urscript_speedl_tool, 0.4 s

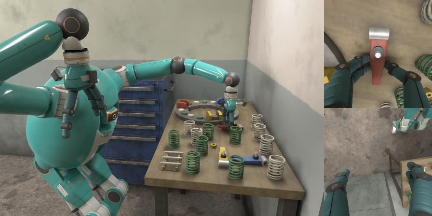R -204 218 571, 0 100 0, 29 0 96, 126, tips 0 -75 146, 12 74 147, -12 74 147. L 322 458 1088, -1 100 0, 1 0 -100, 24, tips 0 20 145, 12 -22 146, -12 -20 146. Base. Camera 1287, -1 31 95, 100 2 0

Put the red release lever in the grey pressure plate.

speedl(in_tool([0.000, 0.000, 0.000, 0.00, 0.00, 0.00]), a=5) # right
rq_move(0) # right
set_thumb([0.000, 0.000, 0.000]) # right
set_index([0.000, 0.000, 0.000]) # right
set_middle([0.000, 0.000, 0.000]) # right
speedl(in_tool([-0.054, -0.123, -0.157, 0.01, 0.03, -1.40]), a=5) # left
rq_move(235) # left
set_thumb([0.000, 0.000, 0.000]) # left
set_index([0.000, 0.000, 0.000]) # left
set_middle([0.000, 0.000, 0.000]) # left
set_base([0.000, 0.000, 0.000])
